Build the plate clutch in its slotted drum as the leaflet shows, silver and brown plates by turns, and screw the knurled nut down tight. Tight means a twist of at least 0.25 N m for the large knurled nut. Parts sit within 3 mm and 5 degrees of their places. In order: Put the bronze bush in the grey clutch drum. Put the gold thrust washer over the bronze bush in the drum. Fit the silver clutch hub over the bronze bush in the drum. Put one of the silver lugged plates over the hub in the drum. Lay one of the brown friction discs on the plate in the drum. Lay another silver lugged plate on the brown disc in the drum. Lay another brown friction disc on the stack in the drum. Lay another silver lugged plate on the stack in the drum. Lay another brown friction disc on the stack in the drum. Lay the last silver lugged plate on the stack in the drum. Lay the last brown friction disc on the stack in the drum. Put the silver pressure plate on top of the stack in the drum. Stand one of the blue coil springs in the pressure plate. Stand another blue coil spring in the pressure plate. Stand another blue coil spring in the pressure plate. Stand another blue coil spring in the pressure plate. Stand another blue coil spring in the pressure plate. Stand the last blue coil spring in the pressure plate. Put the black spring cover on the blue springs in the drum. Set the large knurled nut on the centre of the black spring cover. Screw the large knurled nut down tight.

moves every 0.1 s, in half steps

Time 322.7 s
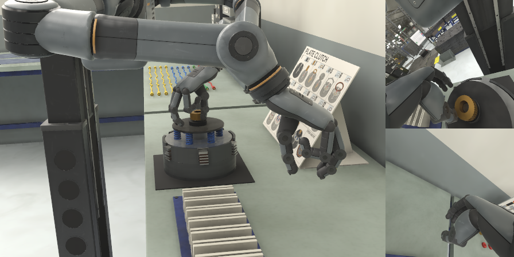C517 R540569429500600500598500479029t517524624i526570625m506570625r487540567e430512455 L493580546501600500585499552052t512488623i527420625m506420625r487460566e533506637

L471500511t507493501
L475500517t508495501
L480502524t509498501
L487502529t508503501
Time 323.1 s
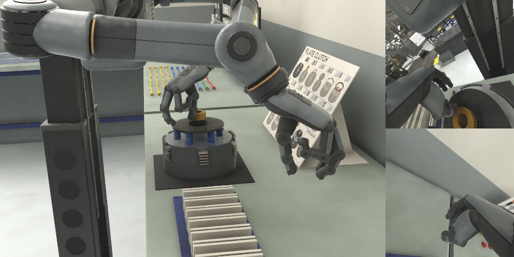C517 R540569428500600500598500479029t517524624i526570625m506570625r487540567e429512455 L487580548501600500586499552041t516477623i527420625m506420625r487460566e533505637

L495504531t506507500
L505504528t503510500
L510504526t501512500
L516504523t498515501
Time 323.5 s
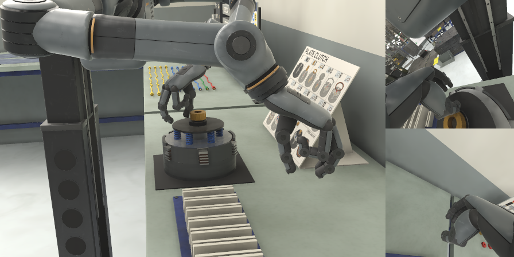C517 R540569429500600500598500479029t517524624i526570625m506570625r487540567e429513455 L486580553501600500585499552040t523476623i527420625m506420625r487460566e533504642

L522504519t496515501
L529504513t494516501
L531502505t493513500
L530500496t492509499
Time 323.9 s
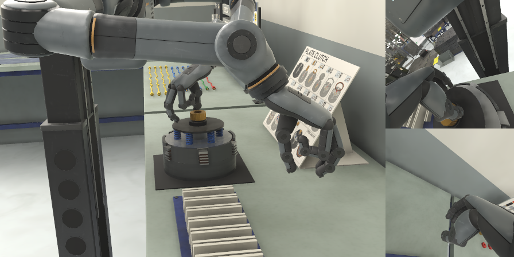C517 R540568429500600500598500479029t517524624i526570625m506570625r487540567e430513455 L491580557501600500585499553055t522492624i527420625m506420625r487460566e532505646

L526500490500500500500t492504499
R499500497 L522500486t493499499
L515500487t495496500
Lt498494500
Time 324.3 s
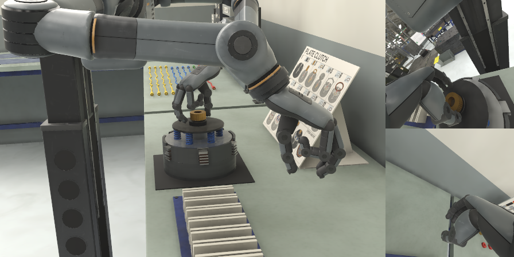C517 R540569429500600500598500479029t517524624i526570625m506570625r487540567e430512455 L496580554501600500585499553059t514495623i527420625m506420625r487460566e533506645

Lt500493500
Lt501493500
Lt502492500
L499500497t502491501
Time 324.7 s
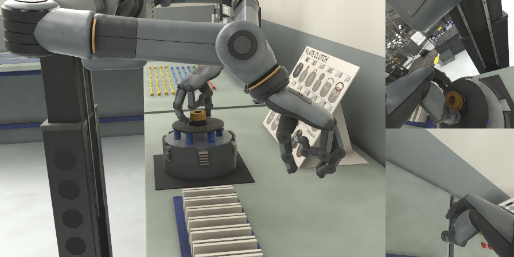C517 R540569429500600500598500479029t517524624i526570625m506570625r487540567e429513455 L496580554501600500585499553056t513492623i527420625m506420625r487460566e533506645

L501500487t503491501
L500500480t503490500
L495500476
L489500475t502489500
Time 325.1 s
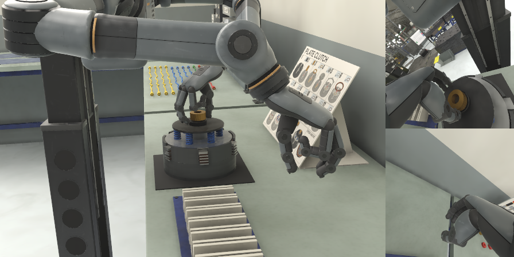C517 R540569429500600500598500479029t517524624i526570625m506570625r487540567e430512455 L497580551501600500585499552055t515491624i527420625m506420625r487460566e533506642

R498500499 L484500477t502488500
L479500484t503487499
L474498490t504488499
L470498498t506490499
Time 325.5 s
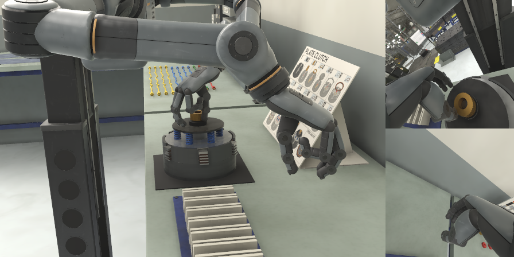C517 R540569429500600500598501479029t517524624i526570625m506570625r487540567e429513455 L494580547501600500585499552049t513485623i527420625m506420625r487460566e533506638

L470498504
L473500512t508495500
L476500520t508500501
L482500525t507504501
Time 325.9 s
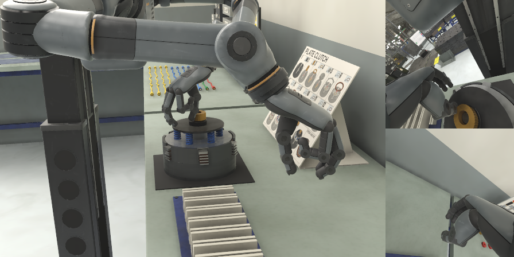C517 R540569428500600500598500479029t517524624i526570625m506570625r487540567e429512455 L488580547501600500586499552038t517475622i527420625m506420625r487460566e533506637

L488502526t506508501
L497504525t504511501
L504504526t501513502
L510504526t499515502
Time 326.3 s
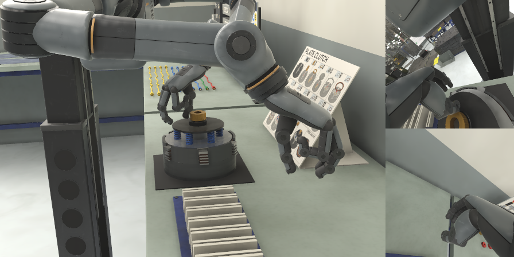C517 R540569429500600500598500479029t517524624i526570625m506570625r487540567e429512455 L486580552501600500585499552040t523476623i527420625m506420625r487460566e533504641

L518504523t497516501
L525504518t495516500
L530504511t494515500
L531502503t493512499
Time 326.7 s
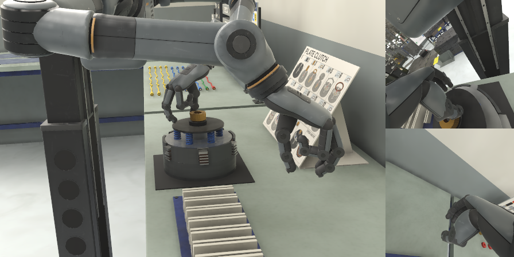C517 R540568429500600500598500479029t517524624i526570625m506570625r487540567e430513455 L489580557501600500585499553053t523489624i527420625m506420625r487460566e533505646

L528500495t492507499
L524500491t491502499
R498500499 L519500487t493497500
L514500484t496495500
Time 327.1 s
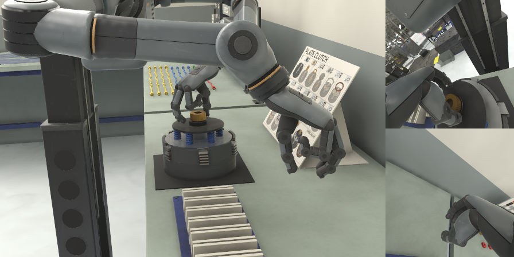C517 R540569429500600500598500479029t517524624i526570625m506570625r487540567e430513455 L495580555501600500585499553060t514496623i527420625m506420625r487460566e533505646

R500500500 L510500483t499493500
L506500481t501493500
L501500478t502492500
L493500477t502492500
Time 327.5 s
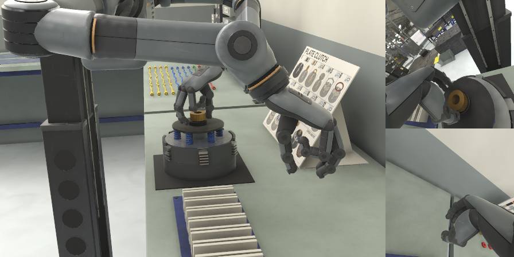C517 R540569429500600500598500479029t517524624i526570625m506570625r487540567e429513455 L496581551501600500585499552055t513492623i527420625m506420625r487460566e533506642

L487500481t503492500
L481500485t503492500
L476498489t504491500
L473498497t505491501
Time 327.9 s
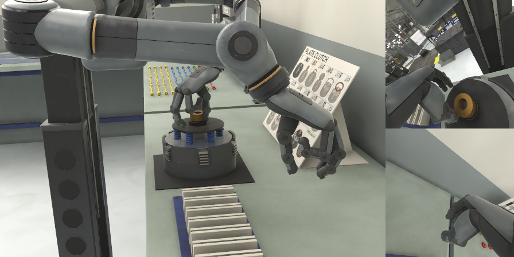C517 R540569429500600500598500479029t517524624i526570625m506570625r487540567e429513455 L494581547501600500585499552053t512490623i527420625m506420625r487460566e533506638

L472500505t506491501
L471500511t508492501
L474500519t509496500
L480502526t509500500
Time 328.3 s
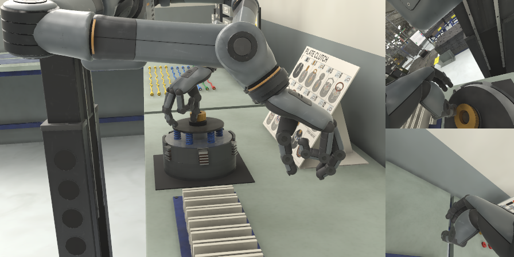C517 R540569428500600500598500479029t517524624i526570625m506570625r487540567e429513455 L489580547501600500586499552041t515477623i527420625m506420625r487460566e533506637

L487502529t508505500
L496502529t506509501
L506504527t503512501
L511504525t500514501
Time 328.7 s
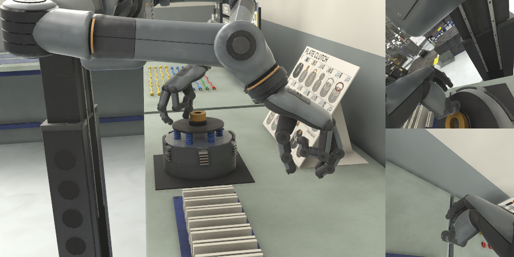C517 R540569429500600500598500479029t517524624i526570625m506570625r487540567e429513455 L486580551501600500585499552039t522476623i527420625m506420625r487460566e533504640

L518504523t497515501
L524504520t495516501
L529504513t494516500
L531502505t493513500
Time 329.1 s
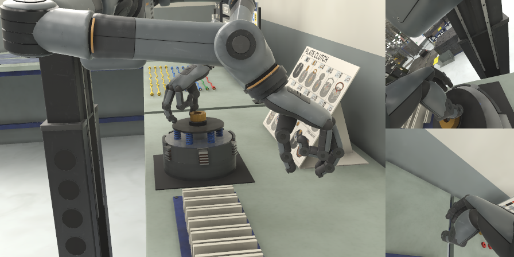C517 R540568429500600500598500479029t517524624i526570625m506570625r487540567e430513455 L489581556501600500585499553051t524488624i527420625m506420625r487460566e533504646

R503502499 L528502497t492509499
L524500491t492503500
R498500499 L519500487t494498500
L515500487t496495500
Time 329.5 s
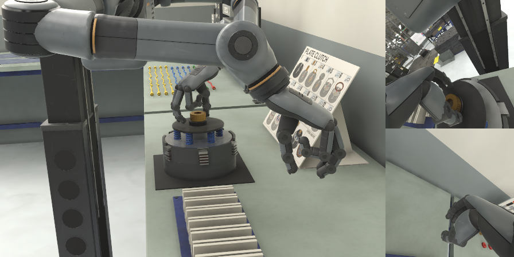C517 R540569429500600500598500479029t517524624i526570625m506570625r487540567e430513455 L495581555501600500585499553060t515496623i527420625m506420625r487460566e533505646

Lt498494500
Lt500493500
Lt501492500
R500500500 Lt501492500
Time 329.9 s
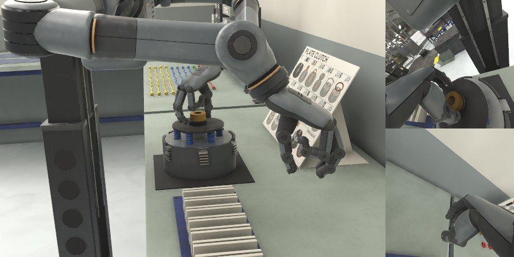C517 R540569429500600500598500479029t517524624i526570625m506570625r487540567e429513455 L496581554501600500585499553056t514492623i527420625m506420625r487460566e533506645

L499500497t502491500
L501500487t502490500
L500500480t502490500
L495500476t502489500
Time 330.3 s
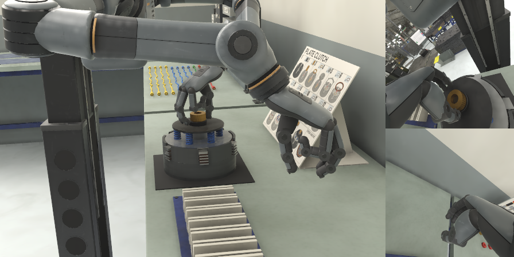C517 R540569429500600500598500479029t517524624i526570625m506570625r487540567e430513455 L497581552501600500585499553054t515491624i527420625m506420625r487460566e533506643

L489500475t502489499
L485500480t503488499
L479500484t503488499
L474498490t504489499
